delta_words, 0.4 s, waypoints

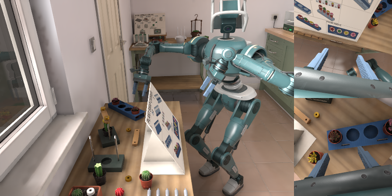R -87 589 1367, -26 88 -39, -75 7 66, 75. L 259 470 1081, -50 86 2, 4 0 100, 75. Base. Camera 1475, -2 41 91, 100 6 0

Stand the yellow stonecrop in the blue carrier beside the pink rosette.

R right 103 down 33 near 75 tipaway 1 ccw 17 tipleft 5 close 1 L right 0
